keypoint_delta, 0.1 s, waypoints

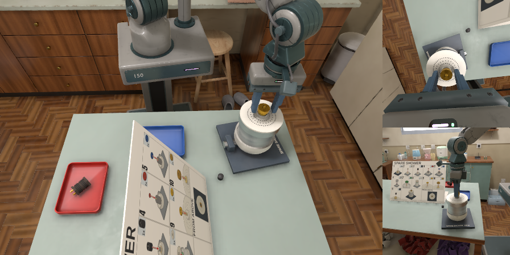R 189 458 415, 0 100 -1, -100 0 0, 40. Base. Camera 627, 1 80 61, 100 -1 0

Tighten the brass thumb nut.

R500500500460500502540500498 B500500500
